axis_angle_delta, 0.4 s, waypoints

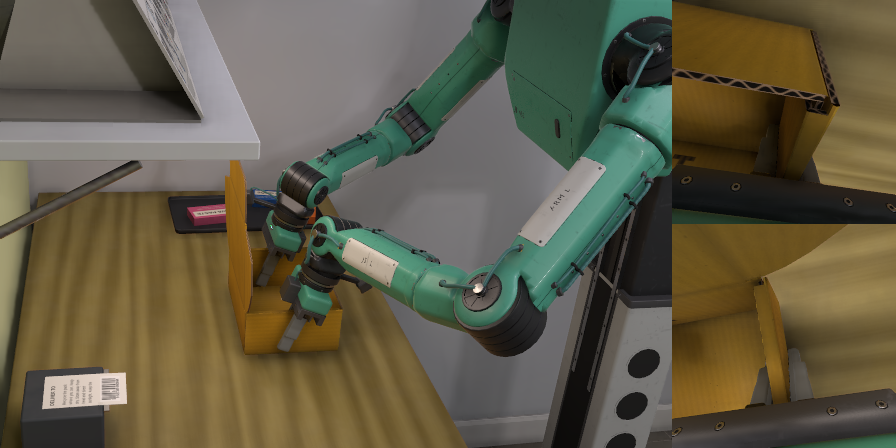R 550 -213 22, 34 0 -94, 0 -100 0, 11. L 545 18 25, 37 0 -93, 0 100 0, 13. Base. Camera 823 1290 862, -24 -87 -42, -97 22 9

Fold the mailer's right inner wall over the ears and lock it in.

right position: -0.4 0.0 -0.8; rotation: 0.10 -0.99 0.00 2.4; gripper: 2.4
left position: 0.0 0.1 -0.1; rotation: -0.02 -0.93 0.37 0.3; gripper: 1.3
base: 0.0 0.0 0.0
